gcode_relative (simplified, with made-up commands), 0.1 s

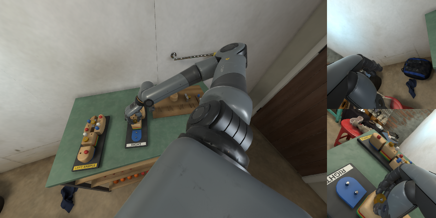R 451 -244 87, -1 -1 -100, 58 81 -1, 16, tips 16 31 123, 25 63 125, 6 63 124, -14 42 57. L 413 444 356, 0 0 -100, -100 0 0, 96, tips 17 13 122, 29 -106 123, 6 -107 125, -18 -107 121. Base. Head -52 50. Camera 96 -60 628, 39 -51 -77, -79 -61 0

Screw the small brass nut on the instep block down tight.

T1 G91 G1 X-0.6 Y1.2 Z-0.1 A-0.1 B0.4 C-7.0 S0.8
